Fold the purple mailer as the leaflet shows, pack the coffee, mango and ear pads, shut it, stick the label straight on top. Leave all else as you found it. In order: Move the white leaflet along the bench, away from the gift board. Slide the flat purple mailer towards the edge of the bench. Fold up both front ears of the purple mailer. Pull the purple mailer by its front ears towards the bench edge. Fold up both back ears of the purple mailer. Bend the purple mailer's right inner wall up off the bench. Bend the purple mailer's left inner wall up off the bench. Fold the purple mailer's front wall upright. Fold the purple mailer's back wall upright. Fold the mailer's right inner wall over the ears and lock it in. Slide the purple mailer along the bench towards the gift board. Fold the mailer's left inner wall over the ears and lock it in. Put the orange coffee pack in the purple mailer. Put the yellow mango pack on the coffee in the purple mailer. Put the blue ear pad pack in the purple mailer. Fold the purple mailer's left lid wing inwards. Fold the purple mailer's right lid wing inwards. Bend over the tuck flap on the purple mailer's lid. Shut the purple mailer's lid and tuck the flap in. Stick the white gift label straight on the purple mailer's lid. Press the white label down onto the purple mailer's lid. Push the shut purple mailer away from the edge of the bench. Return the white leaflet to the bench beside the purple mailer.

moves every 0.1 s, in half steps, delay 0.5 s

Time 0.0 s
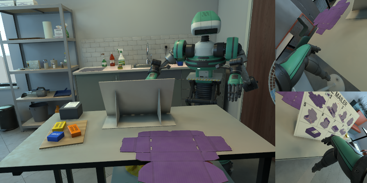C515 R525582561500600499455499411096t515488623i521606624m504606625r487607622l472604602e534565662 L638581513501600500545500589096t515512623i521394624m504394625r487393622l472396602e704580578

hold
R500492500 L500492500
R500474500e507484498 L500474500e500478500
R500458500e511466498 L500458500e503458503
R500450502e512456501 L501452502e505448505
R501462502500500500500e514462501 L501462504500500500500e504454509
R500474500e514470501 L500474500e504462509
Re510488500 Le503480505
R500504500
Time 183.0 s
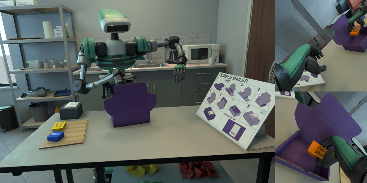C515 R480586509504598483526483405044t515518624i521576625m504577625r487576621l472575609e395569570 L562560540486591460530542586032t515476624i521430625m504430625r488429621l472427609e578498657

R496564489523502506500
R499566496516502504500
R498560500
R500546500
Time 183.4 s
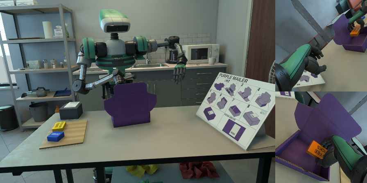C515 R480586509504598483526483405044t515518624i521576625m504577625r487576621l472575609e395569570 L562560540486591460530542586032t515476624i521430625m504430625r488429621l472427609e578498657

R498530500
R500516500t500506500i500496500r500499500
Rt500502500i500499500m500499500
Rt500499500i500501500m500501500r500501500l500501500
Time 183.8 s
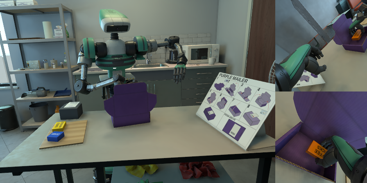C515 R479599507500600500525500403044t515518624i521576625m504577625r487576621l472575609e398570570 L562560540486591460530542586032t515476624i521430625m504430625r488429621l472427609e578498657

Ri500502500m500502500r500502500l500502500
Rt500499500i500502500m500503500r500503500l500503500
Rt500498500i500503500m500503500r500503500l500503500
Rt500494500i500505500m500505500r500506500l500507500
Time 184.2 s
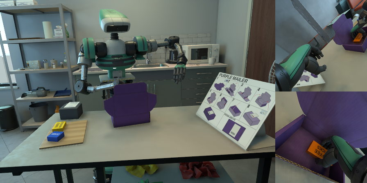C515 R479607507500600500525500403044t515517624i521576625m504577625r487576621l472575609e398571571 L562560540486591460530542586032t515476624i521430625m504430625r488429621l472427609e578498657

Rl501506500
Ri500503500r500504500
Rm500502500l500504500
hold
hold
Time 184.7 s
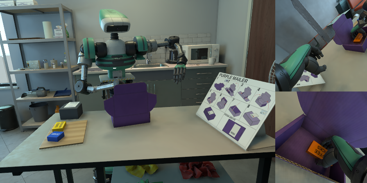C515 R479607507500600500524500403049t515515624i521579625m504580625r487579621l472578609e398571571 L562560540486591460530542586032t515476624i521430625m504430625r488429621l472427609e578498657

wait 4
R500456502500498500500
R500414502496498499500e497488479
R499408504484498496500
R495426505475498492500i500501500
R475452500479488493500
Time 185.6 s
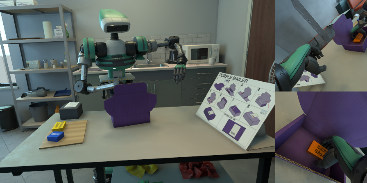C515 R479607507500600500524500403059t515510624i521583625m504584625r487584621l472587609e398571571 L562560540486591460530542586032t515476624i521430625m504430625r488429621l472427609e578498657

R452476493488478497500t500499500i500501500m500501500r500501500l500501500
R435492487496470499500
R425500486500466500500t500498500i500501500m500501500r500502500l500501500
R424500484500464500500t500499500
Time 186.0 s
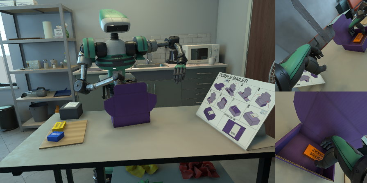C515 R479593507501600495525495403059t515510624i521583625m504584625r487584621l472587609e397569569 L562560540486591460530542586032t515476624i521430625m504430625r488429621l472427609e578498657

R425500486502464500500t500498500i500502500m500501500l500501500e403450501
R425502486502464500500t500499500
R424502484502464500500t500499500m500502500r500501500
R424500484501464502500t500499500
